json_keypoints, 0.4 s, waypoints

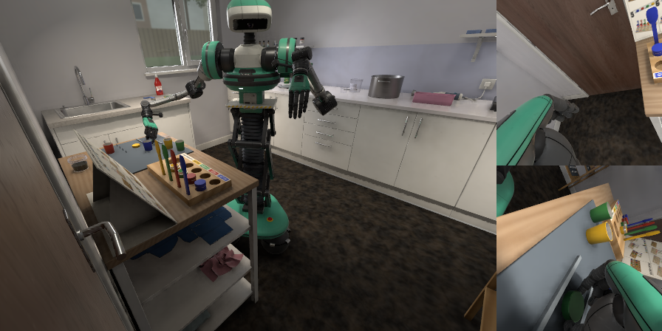R 211 -594 872, 40 -20 -89, 44 90 0, 25, tips 15 20 124, 14 76 126, 6 44 74, -10 40 66, -22 39 60. L 419 267 1128, 0 0 -100, -100 0 0, 96, tips 15 12 123, 21 -106 124, 4 -106 125, -13 -107 122, -28 -104 102. Base. Camera 1315 304 1347, -86 -22 -46, -23 97 -3
{"right": {"points": [163.6, -569.7, 979.7, 201.6, -613.8, 872.4, 221.3, -573.4, 872.2], "thumb": [14.6, 19.8, 124.1], "index": [14.0, 75.8, 125.6], "middle": [6.4, 43.5, 74.0], "ring": [-9.7, 40.1, 66.1], "little": [-21.7, 39.0, 59.5]}, "left": {"points": [419.4, 267.7, 1247.7, 361.4, 267.2, 1127.7, 477.4, 267.2, 1127.6], "thumb": [15.0, 12.0, 123.1], "index": [21.1, -105.7, 124.2], "middle": [4.0, -106.2, 125.3], "ring": [-12.6, -106.9, 121.5], "little": [-28.2, -104.4, 102.2]}, "base": [0.0, 0.0, 0.000]}

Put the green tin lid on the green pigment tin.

{"right": {"points": [163.4, -570.1, 977.7, 205.0, -606.6, 870.3, 217.1, -581.7, 870.1], "thumb": [16.4, 36.0, 120.7], "index": [16.9, 56.7, 121.3], "middle": [6.4, 43.5, 70.9], "ring": [-9.7, 40.1, 63.1], "little": [-20.7, 39.0, 56.5]}, "left": {"points": [419.7, 267.2, 1247.6, 361.6, 266.8, 1127.7, 477.6, 266.8, 1127.6]}}
